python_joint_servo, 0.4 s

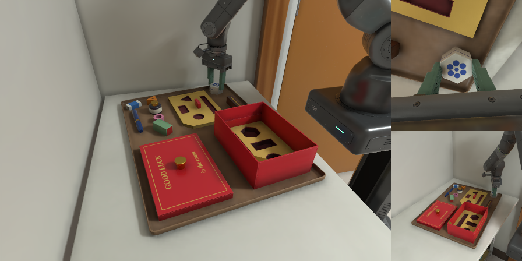R joints 31 50 91 0 39 -64, 443 -304 35, 0 0 -100, 54 -84 0, 45. Torso joints 434. Base. Camera 670 538 433, -14 -81 -58, -98 18 -2
arm.servo_j([0.537, 0.869, 1.591, -0.002, 0.685, -1.110])
arm.gripper.move(0.045)
torso.move(0.434)
base.move(0.000, 0.000, 0.000)

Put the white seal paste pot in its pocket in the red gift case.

arm.servo_j([0.534, 0.830, 1.594, -0.002, 0.720, -1.107])
arm.gripper.move(0.037)
